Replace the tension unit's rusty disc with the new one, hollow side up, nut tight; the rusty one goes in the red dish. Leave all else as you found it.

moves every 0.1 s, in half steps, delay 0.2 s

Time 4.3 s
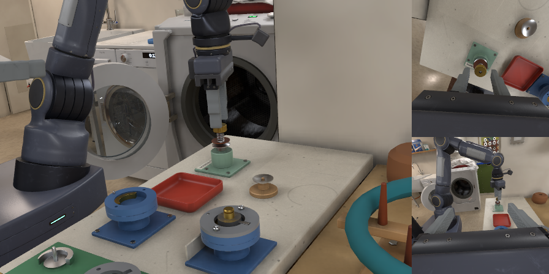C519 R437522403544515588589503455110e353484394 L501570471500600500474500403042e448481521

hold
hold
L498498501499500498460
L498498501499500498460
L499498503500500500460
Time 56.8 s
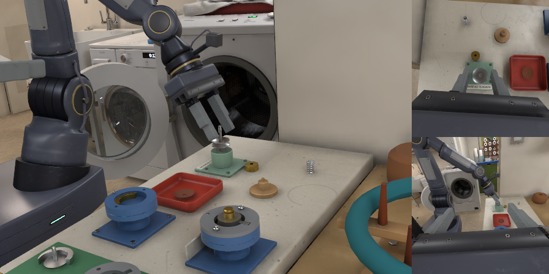C519 R437522403544515589589503455110e353484394 L503571470541586469441500419042e417475506

L591478474500496500500
L609494468499496498500
L616500465
L604528468499498498500
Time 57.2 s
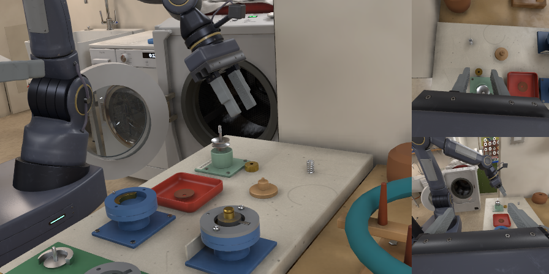C519 R437522402544515588589503455110e353484394 L519562465542586471442500418042e428477496

L587564473499496498500
L556580483
L522572494
L504544500
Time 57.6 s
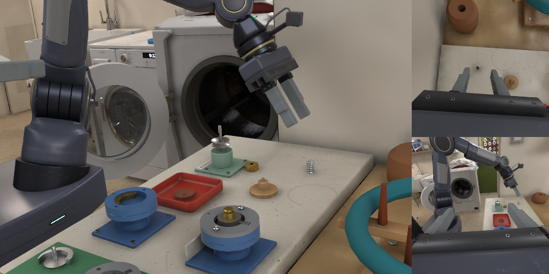C519 R437522402544515588589503455110e353484394 L540572458543586472444500417042e447486484

L498516501
hold
L498500501
hold
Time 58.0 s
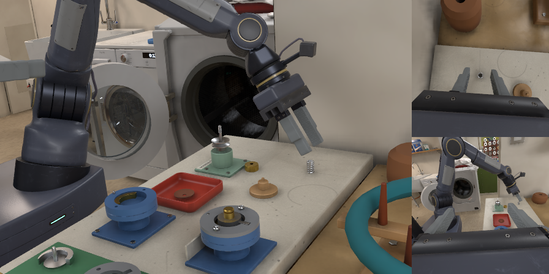C519 R437522403544515588589503455110e353484394 L542580458543585471444500417042e450488484

L498510501
L499524498
L500532500
L500534500
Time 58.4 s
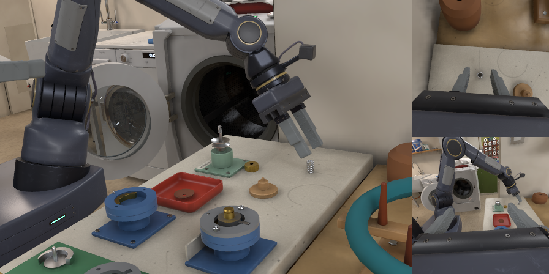C519 R437522403544515588589503455110e353484394 L542583457543585471444500417042e452489484

L498524501
hold
hold
hold
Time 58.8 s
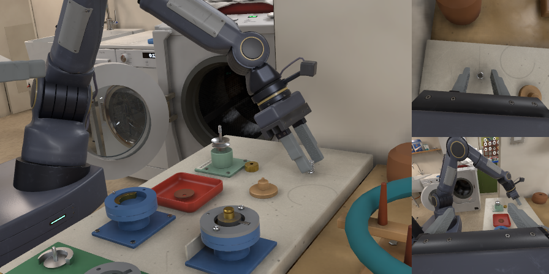C519 R437522403544515588589503455110e353484394 L542588457543585471444500417042e454490484

L498498501498500501460
L499500503498500501460
L499500503500500500460
L498498501500500500468
hold
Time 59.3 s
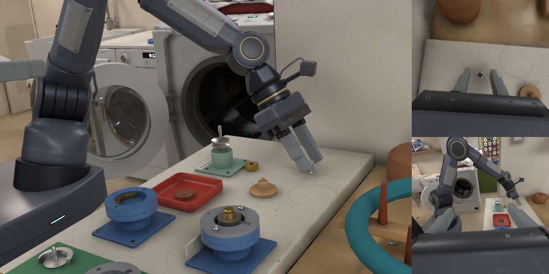C519 R437522403544515588589503455110e353484394 L542588457543585471444500417025e454490484

L501498502
hold
L498494501
L498484501
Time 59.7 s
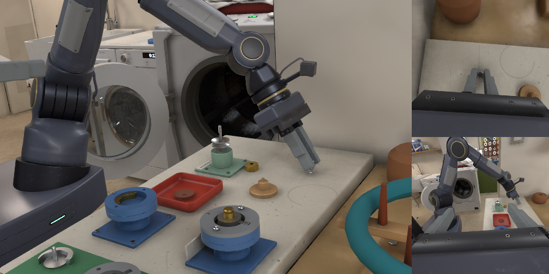C519 R437522403544515588589503455110e353484394 L542588457543585471444500417013e455490484

L493456503
L485424505
L464410512500502500500
L437410522
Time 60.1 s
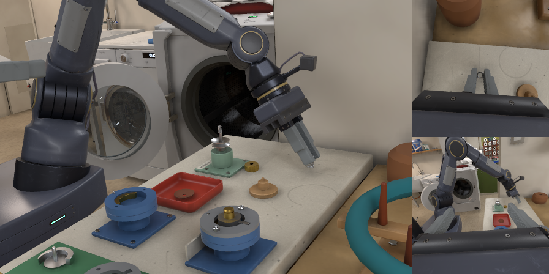C519 R437522403544515589589503455110e353484394 L541581458543585471444500417013e449487485

L415432530500502500500
L399456535500504500500
L391476537
L390494537503502501500e400484532
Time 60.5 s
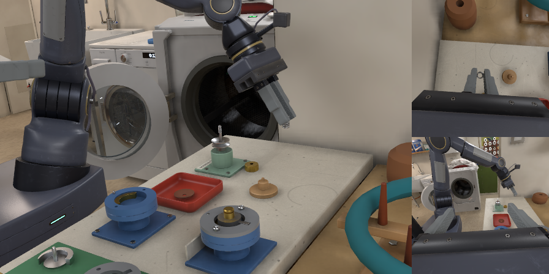C519 R437522403544515589589503455110e353484394 L527564462543585470443500418013e430477497

L409510531503502501500e415496497
L431520523e443500495
L462520513e474500501
L485510507e491500500
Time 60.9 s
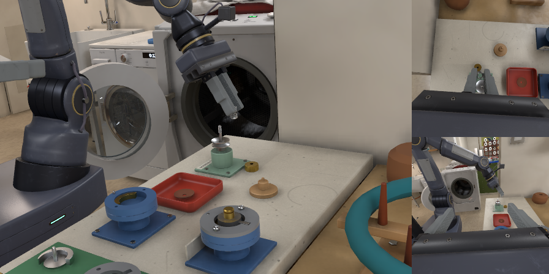C519 R437522402544515589589503455110e353484394 L506563469543585469441500419013e413475502

Le499500498
hold
hold
L497500503
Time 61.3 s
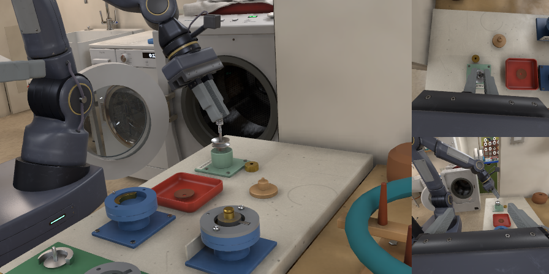C519 R437522402544515589589503455110e353484394 L502566470542585470441500419013e412475502

L497502503
L497506503
L498512501
L498524501
L499538503
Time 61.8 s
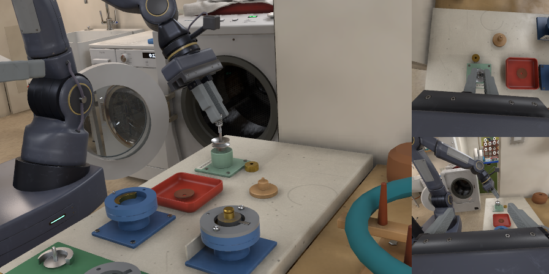C519 R437522403544515588589503455110e353484394 L502567471542585470441500419013e413475502

L499536503
L499522503
L498508501
hold
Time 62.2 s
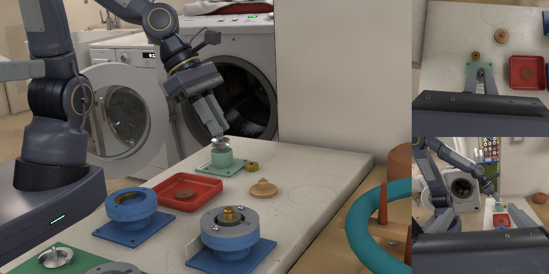C519 R437522403544515588589503455110e353484394 L502574471542585470441500419013e418475504

hold
L498500501500502500525
hold
hold
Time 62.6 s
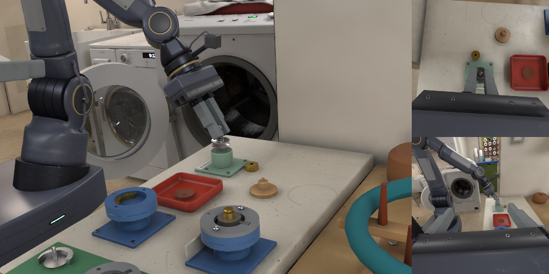C519 R437522403544515588589503455110e353484394 L502574471542585469441501419013e418475504

hold
hold
hold
L499494503
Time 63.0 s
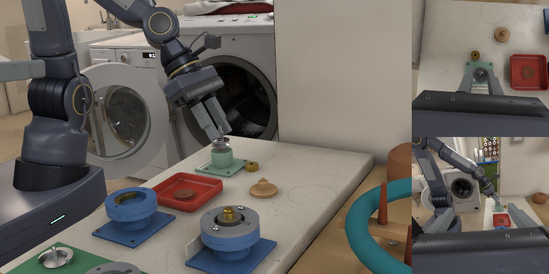C519 R437522402544515588589503455110e353484394 L502575471542585469440500420038e419475504

L499476503
L502458499501500502500
L511448495507500510500
L525456493515500518500
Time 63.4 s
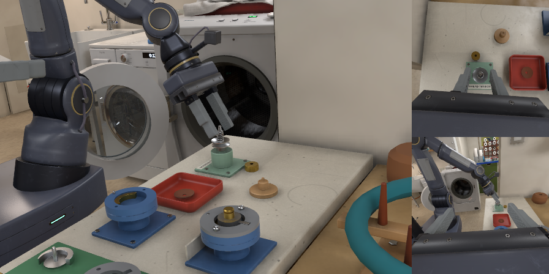C519 R437522403544515589589503455110e353484394 L502570470542586469440500420038e415475503

L540486486521502526500
L551514481523502531500
L548546485527502534500
L532574492527502536500
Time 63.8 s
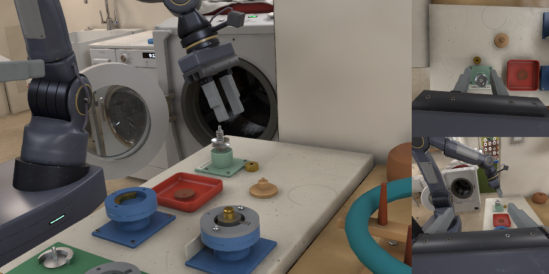C519 R437522402544515588589503455110e353484394 L511566467525595482440501420038e424480486

L515580500523502531500
L503566503514502522500
L497538503508502512500
L497512503
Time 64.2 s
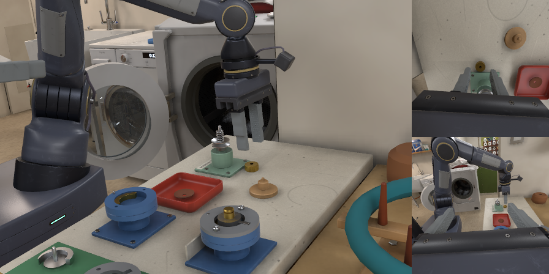C519 R437522402544515588589503455110e353484394 L515582466502600499438500421038e442491470

hold
hold
L500502500
L500522500
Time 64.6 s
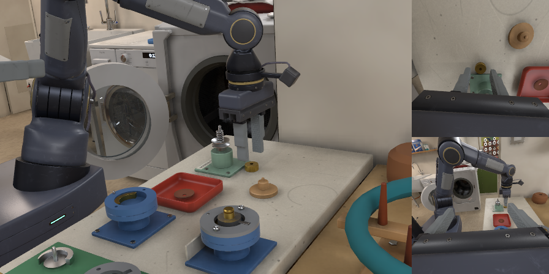C519 R437522403544515588589503455110e353484394 L515584466500600500438500422038e443493470

L498538501
L498530501
L499510503
hold
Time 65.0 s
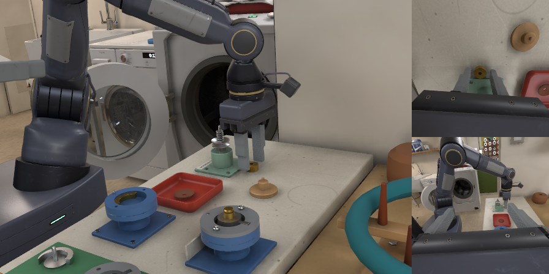C519 R437522402544515588589503455110e353484394 L515590466500600500438500422038e445494468

hold
L499498503500500500462
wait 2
L500498500
hold
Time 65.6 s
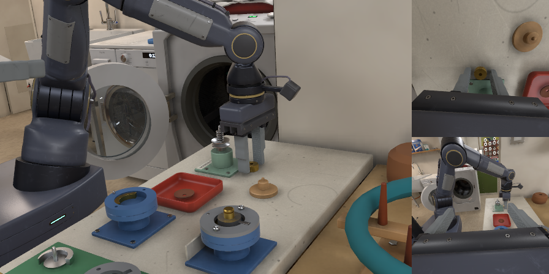C519 R437522403544515588589503455110e353484394 L515590466500600500438500422036e445494468

hold
L499488503
L499468503
L495438502500512500500
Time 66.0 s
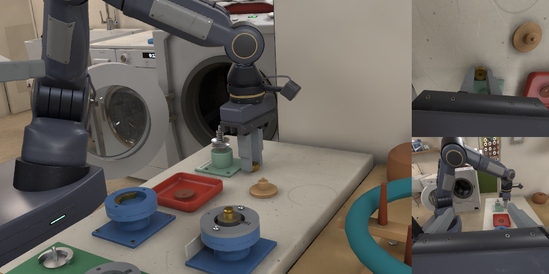C519 R437522402544515588589503455110e353484394 L515590466500600500438500422023e445494468

L489410505500532500500
L473402512500550500500
L447410524500562500500
L437448526500556500500
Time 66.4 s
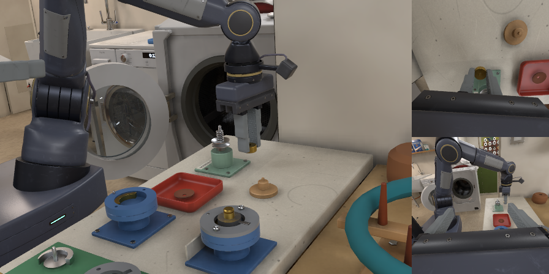C519 R437522402544515589589503455110e353484394 L514574466501600500426500433023e438486477

L446494522501540502500
L469516514501522502500
L487512506
hold
